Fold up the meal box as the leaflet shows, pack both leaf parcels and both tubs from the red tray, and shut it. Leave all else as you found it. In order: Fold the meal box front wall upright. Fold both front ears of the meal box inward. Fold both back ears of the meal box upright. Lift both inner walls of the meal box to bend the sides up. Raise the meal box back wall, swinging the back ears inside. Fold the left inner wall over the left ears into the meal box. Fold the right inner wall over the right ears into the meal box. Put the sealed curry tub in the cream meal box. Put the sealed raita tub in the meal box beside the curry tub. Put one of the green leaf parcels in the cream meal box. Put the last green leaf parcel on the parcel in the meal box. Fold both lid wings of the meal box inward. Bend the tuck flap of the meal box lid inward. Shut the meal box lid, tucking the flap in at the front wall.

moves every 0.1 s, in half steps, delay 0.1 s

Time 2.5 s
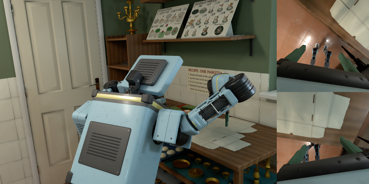C512 R601624593500600500582500443110e605556517 L522624637500600499582500443110e453580670

hold
R500496500 L500496500
R500486500e496484499 L500486500e506508502
R500474500e493468499 L500474500e507508504
R500462500501500498500e491456498 L500464500e507496501
R498452499e491452498 L500454500e507482498
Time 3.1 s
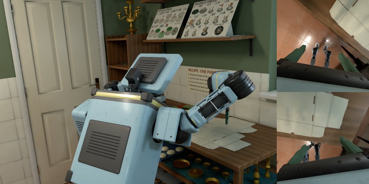C512 R601618593500600500582500443110e603550516 L522619638500600499582499443110e455580670

R498442499e490448497 L500442497501500498500e507474495
R500446500e490450499 L500446497e504470495
R500452500e493452499 L500452500e502468494
R500456500500500500500e493452499 L499456502e501466493
R500454500e491450498 L500456500e499462492
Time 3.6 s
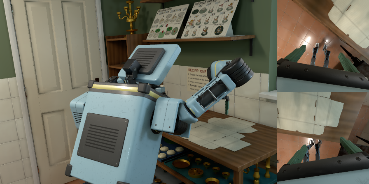C512 R601604592501600501582500443110e601537516 L522605637501600500582499443110e455572669

R500454500e491452498 L498456499e499462492
R500458500501500498500e491454498 L498458499e498462490
R500462500e491454498 L500460500503500500500e498464490
R500460500e491454498 L500460500e496462489
R498458499e491454498 L500458500e495460488
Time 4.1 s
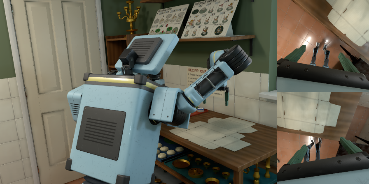C512 R601592592501600501582500443110e598524516 L522593637501600501582500443110e455562666

R498458499e490452499 L500460500e493460486
R500460500e487452500 L498460499e493460484
R500462500e489454501 L498462499e492462482
R500462500e486454501 L500462500e490460478
R500466503e483456504 L502466501e490460475
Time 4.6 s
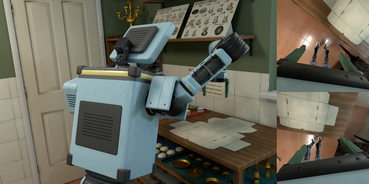C512 R601581592502600502582500443110e595512516 L521582637501600501582500443110e453551662

R502480501499500502500e485464508 L502480501497500500500e488470474
R502496501497500503500e492482509 L502496501496500502500e493488481
R502506504 L502504504e499502492
L502510501499500502500
hold
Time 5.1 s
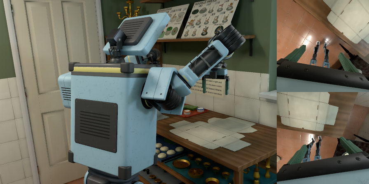C512 R601581593500600499582500443110e594507518 L522581638500600499582499443110e452548658

hold
R497494497500500500500
E504500
R502498501 E522502
E545505
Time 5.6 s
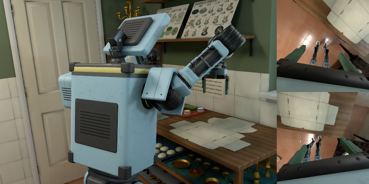C512 R601580593500600500582500443110e594507518 L522580637500600499582499443110e452548658

E561507
E554506
hold
hold
hold
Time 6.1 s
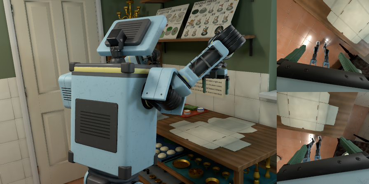C512 R601580593500600500582500443110e593507518 L522580637500600499582499443110e452548658

hold
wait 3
B503501496
B512503485
B524507469
B536510453
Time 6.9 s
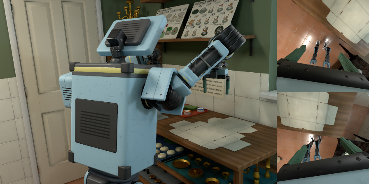C512 R603579591500600500581500441110e594507517 L525579638500600500581499441110e458548663

B546512440
B553512433
B555513431
B552513433
B547511439
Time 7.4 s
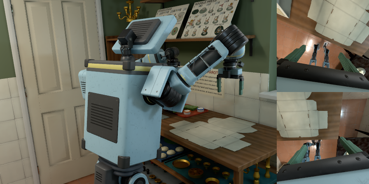C512 R623580586500600500565500424110e596507515 L558580649500600499565499424110e499548689

B539509448
B528507463
B516505479
hold
hold
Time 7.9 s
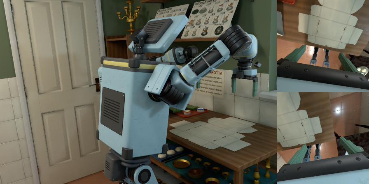C512 R634580579500600500553500415110e597507513 L579580652499600499553499415110e522548698

hold
hold
hold
hold
hold
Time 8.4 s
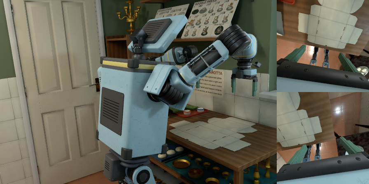C512 R633580579500600500553500415110e597507513 L578580651500600499553499415110e521548698

hold
hold
hold
hold
L499502497497500501500
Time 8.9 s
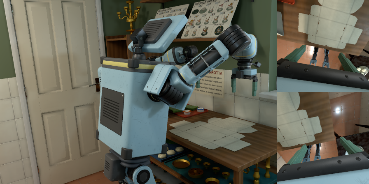C512 R633579579500600500553500415110e597507513 L578580651500600499553499415110e522548698

L498508492493500500500
L498514485488498500500e493508507
L498518477481496500500e489508510
L495520471476496501500e487512513
L491524466470496502500e485518516
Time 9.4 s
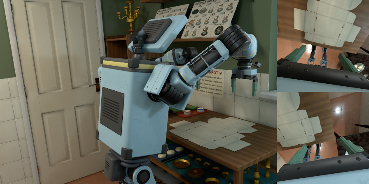C512 R633579579500600500553500415110e597507513 L578583647500599488555490417110e520550700

L491526459466492502500e481522519
L491522454461488501500e478524519
L490520449457486504500e475528520
L488516448452482508500e473530521
L489508446447478509500e469530523
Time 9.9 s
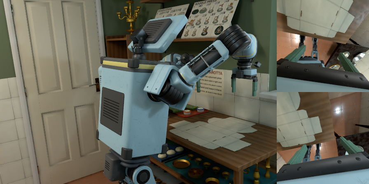C512 R633579579500600500553500415110e597507513 L575589635500589455563465431110e514557705

L494500449444474510500e464532522
L497496456445470512500e463534521
L503486462444464514500e460534522
L508486472442460517500e457536523
L515484484442456520500e456534522
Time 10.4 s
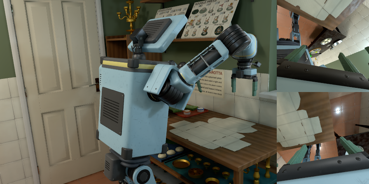C512 R633580579500600500553500415110e597507513 L574588623510556418582449475110e504565710

L523482498445452524500e453532518
L527488513447450528500e452532517
L531496526450448527500e451528514
L532508539453446529500e451528514
L532516551456446532500e452524512
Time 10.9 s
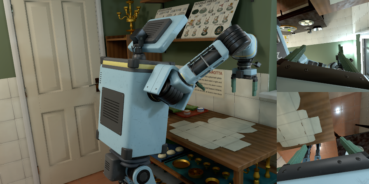C512 R633579579500600500553500415110e597507513 L581585625542519411589473537110e492573715

L528530560460446534500e453524511
L525538565465448532500e455520507
L517548567467450534500e456516505
L508554566472452532500
L503558563478458531500
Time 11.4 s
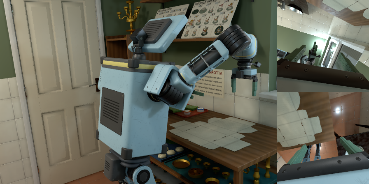C512 R633579579500600500553500415110e597507513 L587595642576511436562518576110e480577717

L496558559481462530500
L492554554483464527500
L488550545488470523500
L486544536490476520500
L486534529493482515500
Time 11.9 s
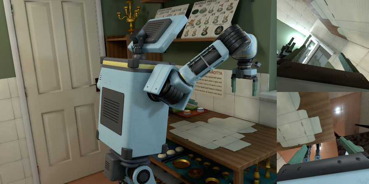C512 R633579579500600500553500415110e597507513 L586609657588524460527542587110e473579717

L490526520495486511500
L495514511497492508500
L498504503
L499500502
hold
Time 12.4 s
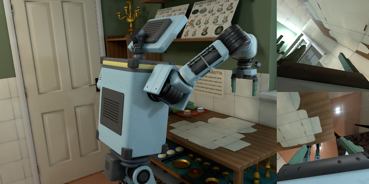C512 R633579579500600500553500415110e597507513 L584614660590530467516547587110e471579717

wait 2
R501500498
R503498492503500499500
R504496486504500500500e495500482
R507492478507498500500e489498472
R511490471512498500500e487500464
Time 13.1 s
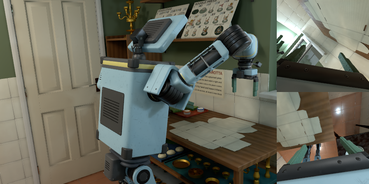C512 R634579577500600502553502416110e596507510 L584614660590530467517547587110e471579717

R511490464514498500500e482500453
R511492460517498499500e479504444
R509492456522496499500e476508437
R507496455524496499500e475516432
R503494457527494498500e471520430
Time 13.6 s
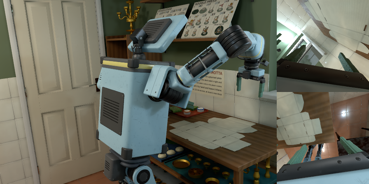C512 R637576566500598519556515418110e590509494 L584614660590530467517547587110e471579717

R501500461530494498500e471530427
R497502467533492497500e471538427
R494506475535490496500e474550429
R491510485538488496500e475558432
R485512498542486493500e477564438
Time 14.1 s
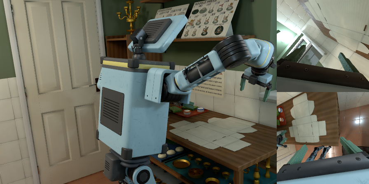C512 R636577558500588547562537431110e582521475 L583614660590530467517547587110e471579717

R481512512543486492500e482572446
R478510524544484490500e488578455
R475510536544482490500e496584465
R472502548545482488500e502586475
R466500557542482489500e507588485
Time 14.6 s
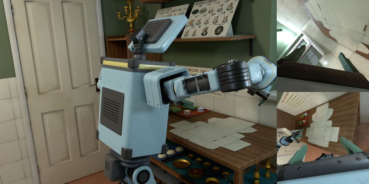C512 R630580564497562579575554461110e580542463 L584614660590530467517547587110e471579717

R461496565541482488500e515580498
R460486571540482485500e519572507
R458482570536482487500e521572516
R455482571534482488500e527566522
R453472570532484487500e527552524
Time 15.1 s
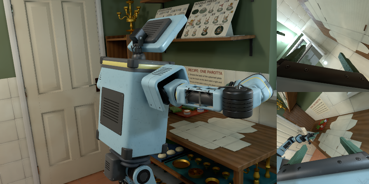C512 R619578582488531594585553494110e585562466 L583615660589530467516547587110e471580717

R451468566530484486500e528544530
R451482559525484490500e529542533
R456474550523486491500e526530530
R459480543517488492500e522524528
R463480536514492492500e518518523
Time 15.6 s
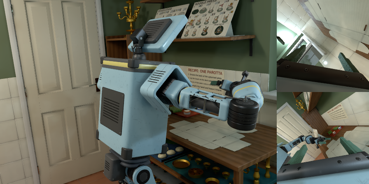C512 R607570598476510597589542518110e592571474 L584614660590530467516547587110e471579717

R471484527511494493500e514514519
R478490519508494495500e512510515
R488492511e506504509
R495498504503498499500e502502504
hold
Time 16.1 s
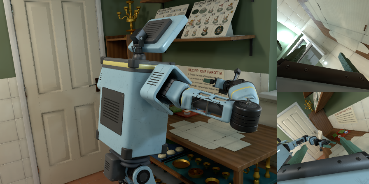C512 R601567603472504596590536525110e595573477 L584614660590530467517547587110e471579717

R500502500
hold
hold
L502502501
L507504504496496502500
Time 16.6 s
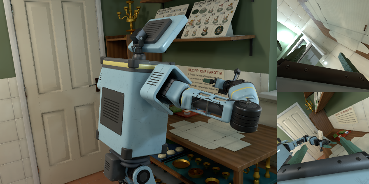C512 R601567603471503596590536526110e595574477 L584614661590530467516547587110e471579717

L516508512491490506500
L524512522486486510500
L531516529483480515500e522506495
L539522536479474518500
L542528538474470522500
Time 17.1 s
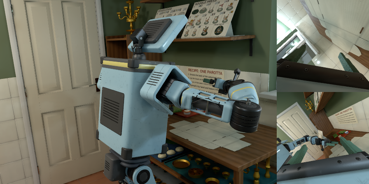C512 R601567603471503596590536526110e595573477 L591618667590536476498559581110e476581716

L544534542470466526500
L546536543466462528500e547506489
L543540541464460531500e549510486
L537544535461458535500
L535542527459456535500
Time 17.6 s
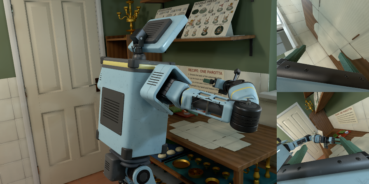C512 R601567603471503596590536526110e595574477 L602628677583555492455574550110e489582713

L529546518458454537500
L522542507457456539500
L516538494455458540500
L509532482455460540500
L505528470458462540500
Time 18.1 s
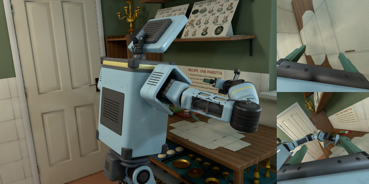C512 R601567603471503596590536526110e595574477 L608639678560579493420560495110e503583707

L503518462459466538500
L500512455462470538500e544496471
L497506453463474536500e540492474
L495498452468478532500e535494475
L496494455471482527500e529496476
